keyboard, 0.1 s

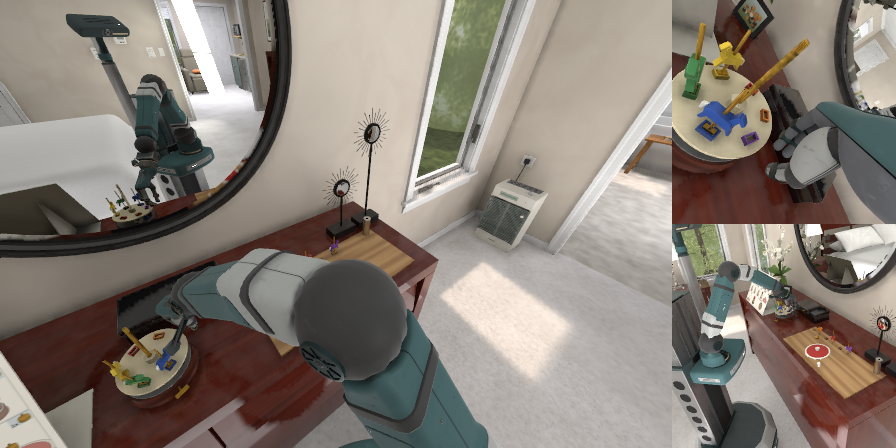R -370 571 342, -1 99 16, -94 -7 35, 20, tips 15 30 124, 21 64 126, 4 65 125. Base. Camera 675, 0 60 80, 100 0 0

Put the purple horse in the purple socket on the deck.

> f1 x1
